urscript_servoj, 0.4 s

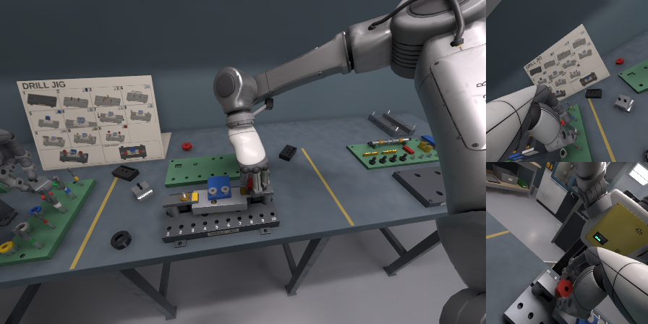R joints 111 46 -111 97 -35 87 45, 448 -90 113, 0 0 -100, -99 -13 0, 27, tips 15 26 134, 28 67 135, 7 71 135, -11 47 60. L joints 103 110 -85 127 -95 72 -125, 461 379 193, 0 0 -100, -97 -23 0, 6, tips 16 -34 134, 17 -67 135, 7 -47 80, -11 -43 71. Torso joints 618. Base. Head -9 41. Camera 137 -13 465, 74 -12 -66, -16 -99 0
servoj([1.9396, 0.7994, -1.9429, 1.6995, -0.6142, 1.5203, 0.7865]) # right
rq_move(188) # right
set_thumb([0.015, 0.026, 0.134]) # right
set_index([0.028, 0.067, 0.135]) # right
set_middle([0.007, 0.071, 0.135]) # right
set_ring([-0.011, 0.047, 0.060]) # right
servoj([1.7939, 1.9140, -1.4758, 2.2145, -1.6630, 1.2481, -2.1788]) # left
rq_move(239) # left
set_thumb([0.016, -0.034, 0.134]) # left
set_index([0.017, -0.067, 0.135]) # left
set_middle([0.007, -0.047, 0.080]) # left
set_ring([-0.011, -0.043, 0.071]) # left
set_torso([0.618])
set_base([0.000, 0.000, 0.0000])
set_head([-0.1570, 0.7156])

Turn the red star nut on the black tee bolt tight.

servoj([1.9245, 0.9071, -1.9717, 1.7666, -0.5032, 1.3014, 1.0883]) # right
rq_move(226) # right
set_thumb([0.017, 0.059, 0.122]) # right
set_index([0.023, 0.053, 0.129]) # right
set_middle([0.006, 0.052, 0.127]) # right
servoj([1.7943, 1.9134, -1.4754, 2.2147, -1.6629, 1.2490, -2.1782]) # left
set_index([0.016, -0.067, 0.135]) # left
set_base([0.000, 0.000, 0.0004])
set_head([-0.1541, 0.7151])
